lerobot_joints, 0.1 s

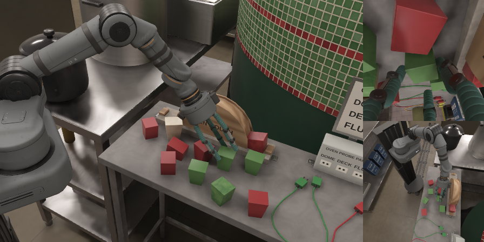R joints -74 84 58 86 -84 29 74, 631 -74 79, 36 -49 -79, 46 83 -30, 57. Torso joints 935. Base. Camera 95 -693 819, 40 68 -62, 87 -49 3
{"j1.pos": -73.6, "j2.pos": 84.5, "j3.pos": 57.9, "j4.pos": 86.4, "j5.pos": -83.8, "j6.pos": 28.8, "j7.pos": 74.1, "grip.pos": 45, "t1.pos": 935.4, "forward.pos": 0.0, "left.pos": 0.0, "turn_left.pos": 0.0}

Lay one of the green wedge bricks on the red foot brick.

{"j1.pos": -72.4, "j2.pos": 83.2, "j3.pos": 55.4, "j4.pos": 88.0, "j5.pos": -82.2, "j6.pos": 29.2, "j7.pos": 72.1, "grip.pos": 36, "t1.pos": 935.5, "forward.pos": -0.1, "left.pos": 0.0, "turn_left.pos": 0.0}
